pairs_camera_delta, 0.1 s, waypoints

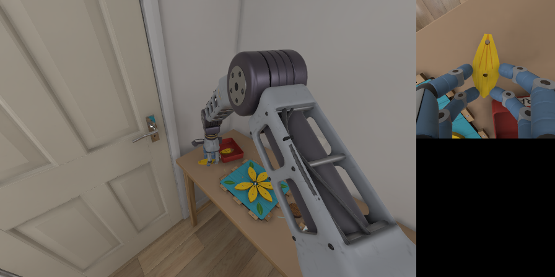R 13 110 804, 0 79 61, -26 -59 77, 33, tips 19 -24 146, 18 25 146, -18 13 146, -18 -17 146. Head 15 37. Camera 634, 0 -80 -60

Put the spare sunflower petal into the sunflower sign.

position x=+35 y=+3 z=-17 rotation rx=-0.4 ry=-23.9 rz=-18.4 grip=-15 thumb thumb_x=+0 thumb_y=+5 thumb_z=-1 index index_x=+0 index_y=-7 index_z=-1 middle middle_x=+0 middle_y=-8 middle_z=-2 ring ring_x=+0 ring_y=+7 ring_z=-2 | head pan=+0.5 tilt=+0.0
